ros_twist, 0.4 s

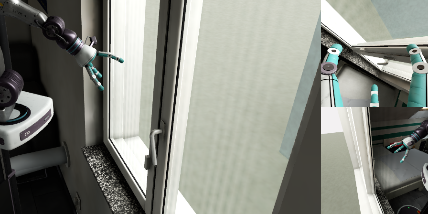R 368 144 621, 66 30 -69, 71 -55 44, 119, tips 0 -69 123, 59 34 123, -59 34 123. Camera 871 -893 1166, -24 83 -50, 94 32 7

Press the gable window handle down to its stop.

twist: {linear: {x: 0.111, y: -0.141, z: -0.158}, angular: {x: -0.02, y: -0.17, z: -0.39}}
gripper: {position: 0.119}
thumb: {thumb_x: 0.000, thumb_y: 0.000, thumb_z: 0.000}
index: {index_x: 0.000, index_y: 0.000, index_z: 0.000}
middle: {middle_x: 0.000, middle_y: 0.000, middle_z: 0.000}
